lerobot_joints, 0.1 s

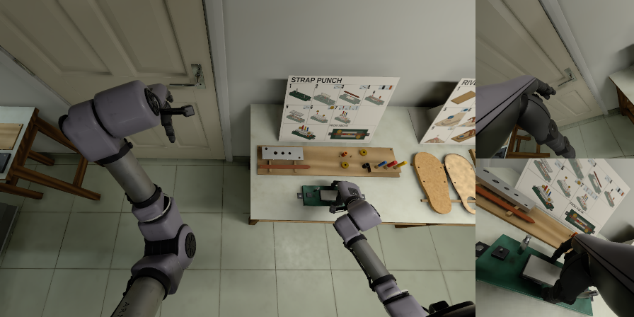R joints -28 22 93 -7 -34 46, 298 -444 31, 0 1 -100, 90 -43 0, 34, tips 14 13 125, 23 80 126, 5 43 73, -11 40 65, -27 38 59. L joints 32 -15 116 164 110 172, 545 86 439, 0 1 -100, -100 1 0, 96, tips 15 12 123, 26 -105 124, 5 -106 125, -16 -106 122, -40 -102 103. Torso joints 671. Base. Camera 214 -13 918, 35 -9 -93, -24 -97 0
{"right_j1.pos": -28.3, "right_j2.pos": 22.3, "right_j3.pos": 92.9, "right_j4.pos": -6.6, "right_j5.pos": -33.6, "right_j6.pos": 46.2, "right_grip.pos": 35, "right_thumb_x.pos": 14.5, "right_thumb_y.pos": 12.7, "right_thumb_z.pos": 124.6, "right_index_x.pos": 23.5, "right_index_y.pos": 79.7, "right_index_z.pos": 125.6, "right_middle_x.pos": 5.0, "right_middle_y.pos": 43.5, "right_middle_z.pos": 73.3, "right_ring_x.pos": -11.3, "right_ring_y.pos": 39.7, "right_ring_z.pos": 65.3, "right_little_x.pos": -27.1, "right_little_y.pos": 38.0, "right_little_z.pos": 58.9, "left_j1.pos": 32.0, "left_j2.pos": -15.0, "left_j3.pos": 115.8, "left_j4.pos": 163.9, "left_j5.pos": 109.7, "left_j6.pos": 172.5, "left_grip.pos": 100, "left_thumb_x.pos": 15.0, "left_thumb_y.pos": 12.0, "left_thumb_z.pos": 123.1, "left_index_x.pos": 25.9, "left_index_y.pos": -105.4, "left_index_z.pos": 124.4, "left_middle_x.pos": 5.0, "left_middle_y.pos": -106.2, "left_middle_z.pos": 125.3, "left_ring_x.pos": -16.1, "left_ring_y.pos": -106.3, "left_ring_z.pos": 121.7, "left_little_x.pos": -39.7, "left_little_y.pos": -102.0, "left_little_z.pos": 103.2, "t1.pos": 670.8, "forward.pos": 0.0, "left.pos": 0.0, "turn_left.pos": 0.0}

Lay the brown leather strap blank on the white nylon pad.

{"right_j1.pos": -28.8, "right_j2.pos": 22.8, "right_j3.pos": 94.1, "right_j4.pos": -6.4, "right_j5.pos": -34.3, "right_j6.pos": 46.5, "right_grip.pos": 36, "right_thumb_x.pos": 14.6, "right_thumb_y.pos": 12.6, "right_thumb_z.pos": 124.6, "right_index_x.pos": 22.9, "right_index_y.pos": 79.6, "right_index_z.pos": 125.6, "right_middle_x.pos": 5.0, "right_middle_y.pos": 43.6, "right_middle_z.pos": 73.6, "right_ring_x.pos": -11.4, "right_ring_y.pos": 39.7, "right_ring_z.pos": 65.8, "right_little_x.pos": -27.3, "right_little_y.pos": 38.0, "right_little_z.pos": 58.6, "left_j1.pos": 31.9, "left_j2.pos": -15.0, "left_j3.pos": 115.8, "left_j4.pos": 163.8, "left_j5.pos": 109.7, "left_j6.pos": 172.5, "left_grip.pos": 100, "left_thumb_x.pos": 15.0, "left_thumb_y.pos": 12.0, "left_thumb_z.pos": 123.1, "left_index_x.pos": 25.9, "left_index_y.pos": -105.4, "left_index_z.pos": 124.4, "left_middle_x.pos": 5.0, "left_middle_y.pos": -106.2, "left_middle_z.pos": 125.3, "left_ring_x.pos": -16.1, "left_ring_y.pos": -106.3, "left_ring_z.pos": 121.7, "left_little_x.pos": -39.7, "left_little_y.pos": -102.0, "left_little_z.pos": 103.2, "t1.pos": 670.9, "forward.pos": 0.0, "left.pos": -0.3, "turn_left.pos": 0.0}
